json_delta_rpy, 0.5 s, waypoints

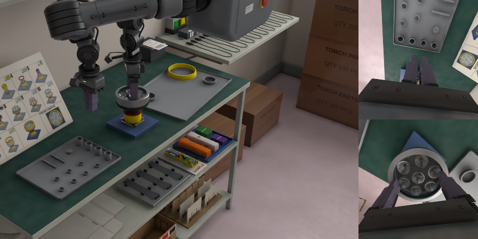R 335 100 160, 0 0 -100, 73 -68 0, 89. L 328 335 199, 1 0 -100, 100 -1 1, 12. Base. Camera -791 1467 1125, 47 -71 -53, -82 -57 4

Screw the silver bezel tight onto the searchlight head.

{"right": {"position": {"x": -0.2, "y": -0.3, "z": -1.2}, "rotation": {"roll": -0.4, "pitch": 0.1, "yaw": -56.3}, "grip": 0.97}, "left": {"position": {"x": 0.0, "y": 0.1, "z": 0.2}, "rotation": {"roll": -0.3, "pitch": 0.2, "yaw": -0.1}}, "base": {"forward": -0.3, "left": -0.2, "turn_left": 0.0}}
